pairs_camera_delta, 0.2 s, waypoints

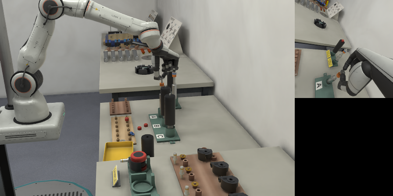R 75 -94 1643, 5 92 38, 56 -34 76, 6, tips 25 45 155, 25 83 157, 9 62 96, -14 58 85, -30 57 77. Base. Camera 701, -3 -94 -35

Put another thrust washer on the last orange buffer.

position x=+0 y=+2 z=+1 grip=-6 thumb thumb_x=+0 thumb_y=+3 thumb_z=-1 index index_x=+1 index_y=-3 index_z=-2 middle middle_x=+0 middle_y=+1 middle_z=+0 ring ring_x=+0 ring_y=+0 ring_z=+0 little little_x=+1 little_y=+0 little_z=+0
